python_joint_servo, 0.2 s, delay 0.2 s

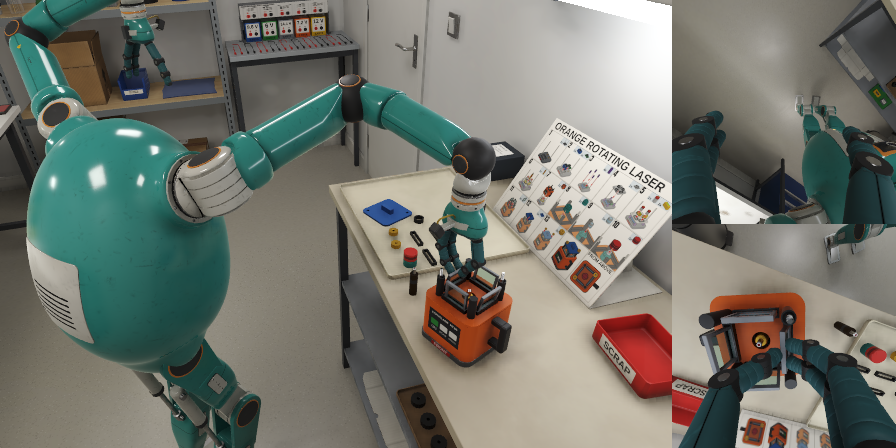R joints 108 35 109 99 76 82 0, 258 -617 161, 0 0 -100, 32 95 0, 2, tips 0 -10 146, 12 9 147, -12 9 147. L joints 129 94 -79 114 -51 111 -36, 300 300 391, 0 0 -100, 0 -100 0, 126, tips 0 75 145, 12 -74 147, -12 -74 147. Torso joints 483. Base. Camera -486 -869 772, 67 49 -55, 57 -82 -3
right.servo_j([1.890, 0.605, 1.909, 1.723, 1.334, 1.436, -0.002])
right.gripper.move(0.002)
right.move_thumb(0.000, -0.010, 0.146)
right.move_index(0.012, 0.009, 0.147)
right.move_middle(-0.012, 0.009, 0.147)
left.servo_j([2.252, 1.641, -1.377, 1.983, -0.889, 1.933, -0.631])
left.gripper.move(0.126)
left.move_thumb(0.000, 0.075, 0.145)
left.move_index(0.012, -0.074, 0.147)
left.move_middle(-0.012, -0.074, 0.147)
torso.move(0.483)
base.move(0.000, 0.000, 0.000)

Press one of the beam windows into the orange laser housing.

right.servo_j([1.896, 0.584, 1.909, 1.743, 1.335, 1.435, 0.000])
right.gripper.move(0.000)
right.move_thumb(0.000, -0.007, 0.144)
right.move_index(0.012, 0.007, 0.146)
right.move_middle(-0.012, 0.006, 0.146)
